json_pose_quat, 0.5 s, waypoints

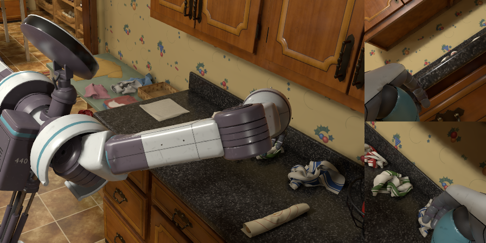R 772 -299 1137, 1 1 -100, 97 25 2, 59, tips 21 18 154, 30 98 154, 6 98 155. L 468 416 835, 71 -2 -70, -70 3 -71, 29, tips 22 -33 153, 30 -83 155, 6 -83 154. Base. Camera -345 -1147 1957, 56 68 -47, 79 -60 6
{"right": {"position": [0.772, -0.299, 1.137], "rotation": [0.003, 0.612, 0.790, 0.007], "gripper": 0.059, "thumb": [0.021, 0.018, 0.154], "index": [0.030, 0.098, 0.154], "middle": [0.006, 0.098, 0.155]}, "left": {"position": [0.468, 0.416, 0.835], "rotation": [0.270, -0.640, 0.663, -0.278], "gripper": 0.029, "thumb": [0.022, -0.033, 0.153], "index": [0.030, -0.083, 0.155], "middle": [0.006, -0.083, 0.154]}, "base": [0.000, 0.000, 0.000]}

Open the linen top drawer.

{"right": {"index": [0.030, 0.097, 0.155]}, "left": {"position": [0.478, 0.415, 0.787], "rotation": [0.294, -0.632, 0.651, -0.300], "thumb": [0.021, -0.034, 0.153], "index": [0.030, -0.081, 0.155], "middle": [0.006, -0.082, 0.154]}}
